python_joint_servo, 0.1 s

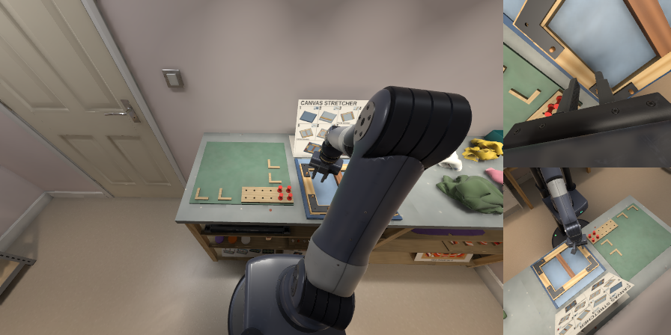R joints 17 31 94 0 55 10, 466 -124 103, 1 -1 -100, -45 -89 0, 29. Torso joints 519. Base. Camera 19 155 682, 65 1 -76, 2 -100 0
arm.servo_j([0.294, 0.541, 1.635, -0.005, 0.954, 0.180])
arm.gripper.move(0.029)
torso.move(0.519)
base.move(0.000, 0.000, 0.000)

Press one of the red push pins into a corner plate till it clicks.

arm.servo_j([0.181, 0.462, 1.763, 0.006, 0.911, 0.059])
